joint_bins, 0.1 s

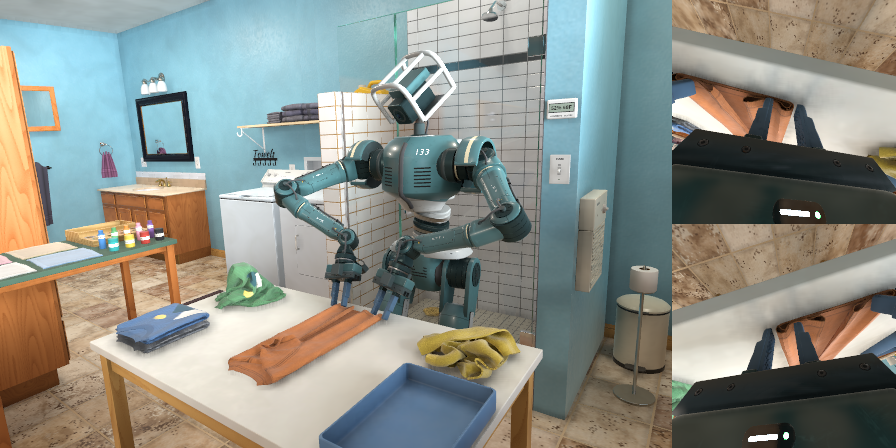R joints 75 32 -119 116 21 -61 112, 417 -76 859, 53 18 -83, -7 98 17, 29. L joints 63 36 -105 115 21 -65 95, 418 77 858, 52 -17 -84, 12 98 -12, 31. Torso joints 477. Base. Camera 1447 776 1382, -76 -62 -20, -63 78 -5

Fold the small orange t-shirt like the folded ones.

128 127 128 128 128 127 128 60 128 128 128 128 128 128 128 57 128 128 128 128
